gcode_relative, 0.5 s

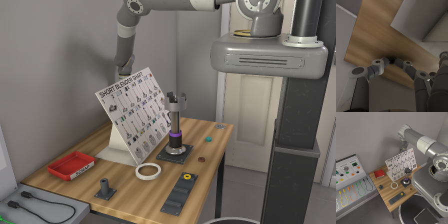R 658 -214 805, 2 5 -100, -47 88 4, 13, tips 0 -20 176, 30 117 164, 0 17 178, -30 113 167. Base. Camera 8 885 1326, 33 -86 -38, -94 -35 -1

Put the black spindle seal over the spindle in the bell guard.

G91 G1 X-0.1 Y0.1 Z14.9 A0.0 B0.0 C0.0 S0.4
M100 (index) 0.0 -10.8 6.2
M100 (ring) 0.0 -3.0 1.9
